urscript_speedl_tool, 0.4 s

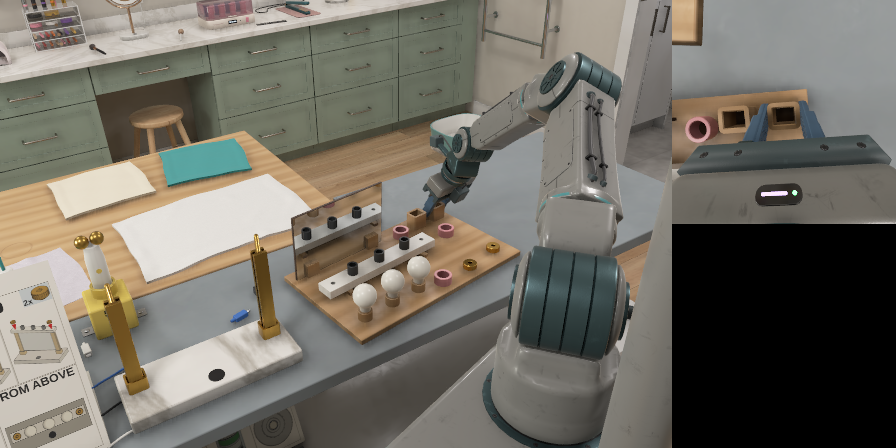R 194 721 1255, -29 88 38, 80 0 60, 38. Camera 759, -3 51 86, 100 5 0

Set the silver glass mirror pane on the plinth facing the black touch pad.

speedl(in_tool([0.011, 0.031, 0.006, -0.01, 0.01, 0.01]), a=5)
rq_move(254)
